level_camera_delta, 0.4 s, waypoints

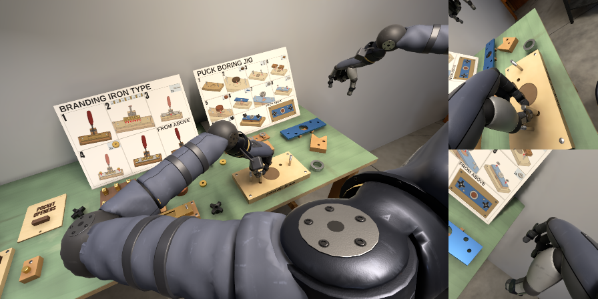R 416 422 785, 0 100 0, -52 0 86, 47, tips 15 5 124, 15 89 126, 6 44 74, -10 40 66, -22 39 60. L 68 504 446, 2 100 1, -83 2 -56, 0, tips 15 -38 124, 16 -57 125, 6 -45 63, -10 -43 56, -22 -42 51. Base. Camera 1454, -6 67 74, 100 9 0

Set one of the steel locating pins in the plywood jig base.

R500500500500500500499t499500500i500500500m500500500r500500500l500500500 L499509499502500498501t501487496i502514495m500500500r500500500l500500501 B500500500
